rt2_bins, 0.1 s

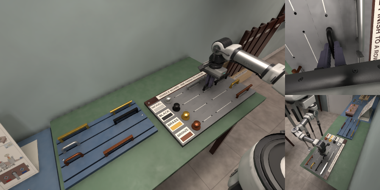R 637 -393 70, 0 0 -100, 100 1 0, 10. Base. Camera 310 203 613, 63 -32 -71, -53 -85 -8

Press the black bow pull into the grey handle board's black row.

0 128 127 127 128 128 128 254 128 128 128
